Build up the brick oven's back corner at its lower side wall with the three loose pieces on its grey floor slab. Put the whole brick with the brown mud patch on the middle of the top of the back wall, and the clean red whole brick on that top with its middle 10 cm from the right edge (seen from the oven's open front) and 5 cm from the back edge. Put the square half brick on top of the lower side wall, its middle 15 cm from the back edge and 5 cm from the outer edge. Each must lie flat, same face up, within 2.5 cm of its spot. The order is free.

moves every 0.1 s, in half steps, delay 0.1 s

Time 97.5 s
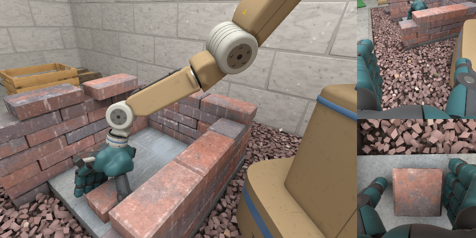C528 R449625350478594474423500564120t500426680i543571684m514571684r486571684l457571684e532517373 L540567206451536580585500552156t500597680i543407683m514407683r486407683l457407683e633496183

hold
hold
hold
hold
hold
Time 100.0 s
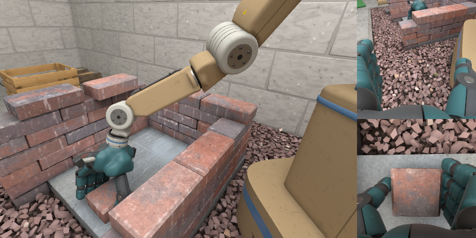C528 R449625350478594474423499564092t500440680i543558684m514558684r486558684l457558684e533517373 L540567206451536580585500552156t500597680i543407683m514407683r486407683l457407683e633496183

R499478498
R496470499
R496468501
R499466504
R501472502
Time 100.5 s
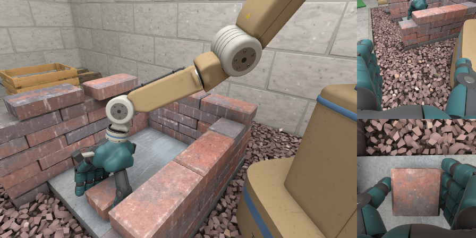C528 R449620349478594473423500564092t500440680i543558684m514558684r486558684l457558684e536519375 L540567206451536580585500552156t500597680i543407683m514407683r486407683l457407683e633496183

R501480502
hold
hold
hold
hold
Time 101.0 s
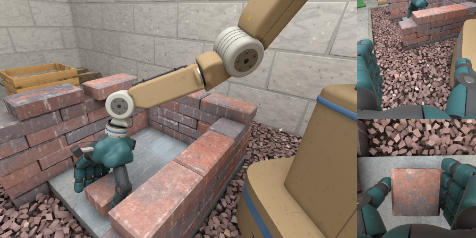C528 R449617350478594473423500564092t500440680i543558684m514558684r486558684l457558684e538520377 L540567206451536580585500552156t500597680i543407683m514407683r486407683l457407683e633496183

hold
hold
R500494500
R498484501e492486496 L498492501499500503500e497496503
R496468499e492470494 L498478501e499486503
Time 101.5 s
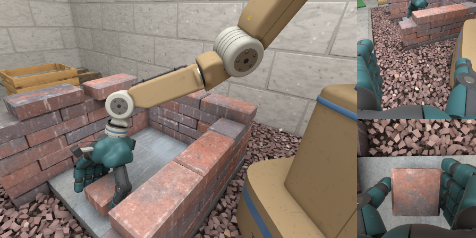C528 R449617350478594473423500564092t500440680i543558684m514558684r486558684l457558684e538520377 L540567206451536580585500552156t500597680i543407683m514407683r486407683l457407683e633496183

R496462499e491460493 L501472502e499480504
R504476501e491466493 L504482501e498486505
R510494503501500497500
hold
hold
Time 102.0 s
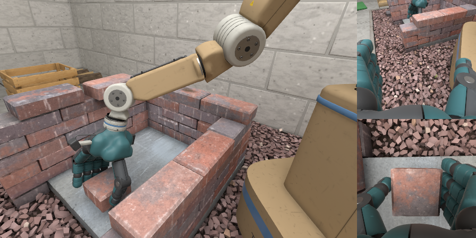C528 R449612350478594473423500564092t500440680i543558684m514558684r486558684l457558684e537513376 L540562206451536579585501552156t500597680i543407683m514407683r486407683l457407683e634492184

L500500500500500500500
hold
hold
hold
hold
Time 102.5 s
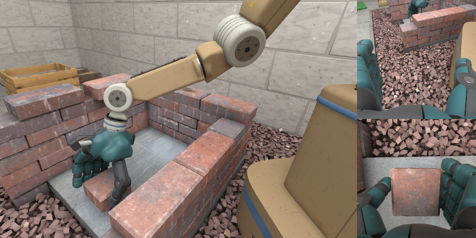C528 R449612350478594473423500564092t500440680i543558684m514558684r486558684l457558684e537513376 L540562206451536579585501552156t500597680i543407683m514407683r486407683l457407683e634492184

hold
L503500501
hold
hold
L500500500
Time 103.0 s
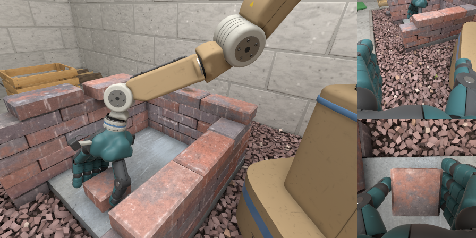C528 R449612350478594473423500564092t500440680i543558684m514558684r486558684l457558684e537513376 L540562206451536579585501552156t500597680i543407683m514407683r486407683l457407683e634492184

hold
hold
R503482501
R508468504
R510454505
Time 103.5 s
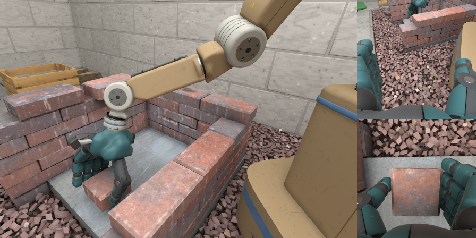C528 R449610350478594473423500564092t500440680i543558684m514558684r486558684l457558684e538514376 L540562206451536579585501552156t500597680i543407683m514407683r486407683l457407683e634492184

R513446506
R515430505
R518418509
R520410510
R522406509
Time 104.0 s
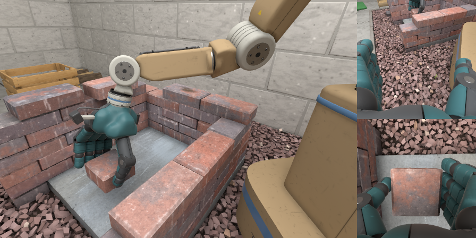C528 R453592352478594474423499564092t500440680i543558684m514558684r486558684l457558684e547517383 L540562206451535579585501552156t500597680i543407683m514407683r486407683l457407683e634492184

R529406509
R535410515
R547420519
R560430525
R572446530
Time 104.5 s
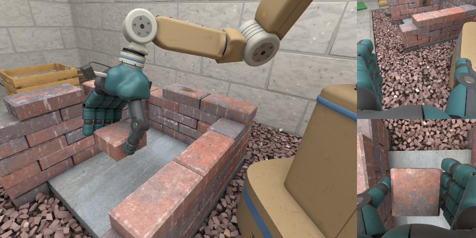C528 R463569355477594474423499564092t500440680i543558684m514558684r486558684l457558684e556516395 L540562206451535579585501552156t500597680i543407683m514407683r486407683l457407683e634492184

R582462533
R587478535501498497500
R590488538
R589496536499498498500
R589498536499496498500
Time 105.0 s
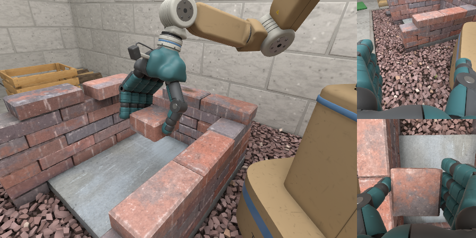C528 R483562364477594474423499563092t500440680i543558684m514558684r486558684l457558684e574511412 L540562206451535579585501552156t500597680i543407683m514407683r486407683l457407683e634492184

R589498536
R590498538
R592498538
R589496536499498498500
R589496536
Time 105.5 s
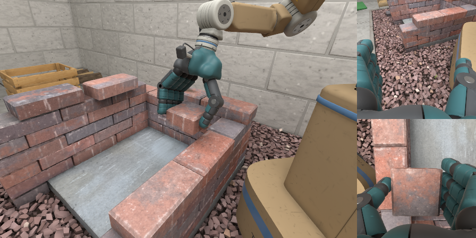C528 R510563374478594473422499562092t500440680i543558684m514558684r486558684l457558684e596497429 L540562206451535579585501552156t500597680i543407683m514407683r486407683l457407683e634492184

R589498536501498497500
R592500538
R587504537501498497500
R576512535
R564520530
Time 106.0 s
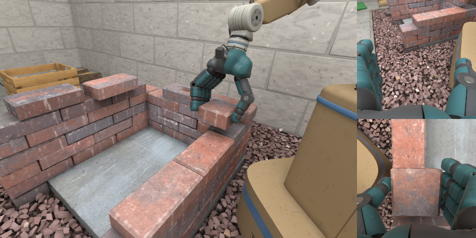C528 R532563383479594473421499561092t500440680i543558684m514558684r486558684l457558684e613473441 L540562206451535579585501552156t500597680i543407683m514407683r486407683l457407683e634492184

R542528523
R525532517
R513530512
R508524510
R505514507
